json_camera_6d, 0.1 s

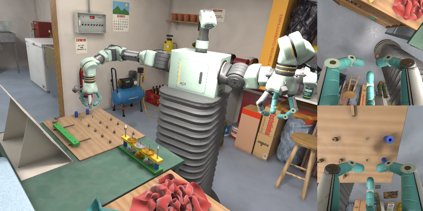R -394 7 1318, -7 93 36, -23 -37 90, 31, tips 0 -23 132, 21 12 133, -20 12 132. L 399 36 795, -7 93 36, -99 -3 -13, 31, tips 0 23 132, 20 -12 133, -20 -12 133. Base. Camera 1410, 8 -93 -36
{"right": {"position": [-0.394, 0.007, 1.318], "rotation": [-0.971, 0.018, -0.239, -0.229, -0.367, 0.902], "gripper": 0.031, "thumb": [0.000, -0.023, 0.132], "index": [0.021, 0.012, 0.133], "middle": [-0.020, 0.012, 0.132]}, "left": {"position": [0.399, 0.036, 0.795], "rotation": [0.114, 0.367, -0.923, -0.991, -0.026, -0.133], "gripper": 0.031, "thumb": [0.000, 0.023, 0.132], "index": [0.020, -0.012, 0.133], "middle": [-0.020, -0.012, 0.133]}, "base": [0.000, 0.000, 0.000]}

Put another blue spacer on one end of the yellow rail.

{"right": {"position": [-0.421, 0.002, 1.352], "rotation": [-0.971, 0.014, -0.240, -0.228, -0.372, 0.900], "gripper": 0.031, "thumb": [0.000, -0.024, 0.132], "index": [0.021, 0.012, 0.133], "middle": [-0.020, 0.011, 0.132]}, "left": {"position": [0.398, 0.037, 0.795], "rotation": [0.114, 0.368, -0.923, -0.991, -0.026, -0.133], "gripper": 0.031, "thumb": [0.000, 0.023, 0.132], "index": [0.020, -0.012, 0.133], "middle": [-0.020, -0.012, 0.133]}, "base": [0.000, 0.000, 0.000]}
